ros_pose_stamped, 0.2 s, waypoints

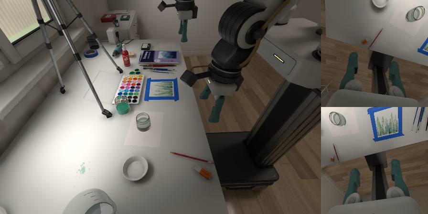R 466 -79 355, 0 0 -100, 0 -100 0, 72. L 440 277 299, 12 1 -99, 4 -100 -1, 72. Camera 568 561 581, 0 -71 -70, -100 3 -3
right_pose: {position: {x: 0.4661, y: -0.0789, z: 0.3551}, orientation: {x: 1.000, y: 0.000, z: 0.000, w: 0.001}}
right_gripper: {position: 0.0720}
left_pose: {position: {x: 0.4400, y: 0.2773, z: 0.2986}, orientation: {x: -0.998, y: -0.020, z: -0.058, w: 0.006}}
left_gripper: {position: 0.0720}

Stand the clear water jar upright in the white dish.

right_pose: {position: {x: 0.4661, y: -0.0790, z: 0.3549}, orientation: {x: 1.000, y: 0.000, z: 0.000, w: 0.001}}
left_pose: {position: {x: 0.4756, y: 0.2471, z: 0.2724}, orientation: {x: -0.994, y: -0.038, z: -0.105, w: 0.009}}
